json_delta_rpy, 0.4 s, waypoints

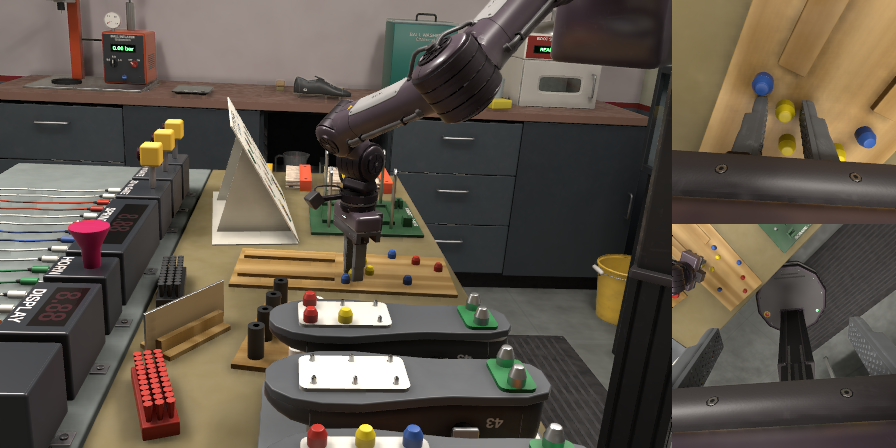R 376 23 589, 0 0 -100, 0 -100 0, 110. L 373 319 20, 0 0 -100, 84 -55 0, 27. Base. Camera -238 1269 487, 54 -78 -32, -81 -58 5

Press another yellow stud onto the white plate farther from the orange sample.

{"right": {"position": {"x": -0.1, "y": 0.1, "z": 0.0}, "rotation": {"roll": 0.0, "pitch": 0.1, "yaw": 0.0}}, "left": {"position": {"x": 0.1, "y": 0.2, "z": -0.1}, "rotation": {"roll": -0.1, "pitch": 0.1, "yaw": 0.0}, "grip": 0.00}, "base": {"forward": 0.0, "left": 0.1, "turn_left": 0.0}}
